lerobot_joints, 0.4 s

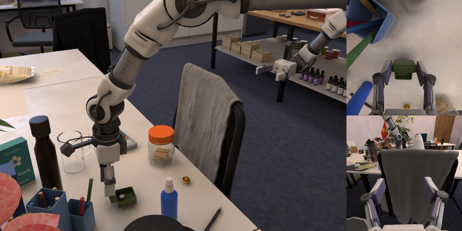R joints 78 -8 44 86 -91 34, 587 49 194, -20 98 0, 98 20 0, 78. L joints 100 61 63 -21 -29 41, 385 742 75, 1 7 -100, 99 -12 0, 51. Torso joints 781. Camera -291 899 617, 79 -41 -46, -46 -89 0
{"right_j1.pos": 78.3, "right_j2.pos": -7.5, "right_j3.pos": 44.0, "right_j4.pos": 85.8, "right_j5.pos": -91.3, "right_j6.pos": 34.1, "right_grip.pos": 81, "left_j1.pos": 99.8, "left_j2.pos": 61.1, "left_j3.pos": 63.3, "left_j4.pos": -21.1, "left_j5.pos": -29.3, "left_j6.pos": 40.6, "left_grip.pos": 53, "t1.pos": 781.2}

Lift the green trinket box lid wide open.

{"right_j1.pos": 78.2, "right_j2.pos": -7.5, "right_j3.pos": 43.9, "right_j4.pos": 85.8, "right_j5.pos": -91.3, "right_j6.pos": 34.2, "right_grip.pos": 81, "left_j1.pos": 97.2, "left_j2.pos": 60.0, "left_j3.pos": 61.7, "left_j4.pos": -16.3, "left_j5.pos": -28.9, "left_j6.pos": 37.3, "left_grip.pos": 43, "t1.pos": 781.2}
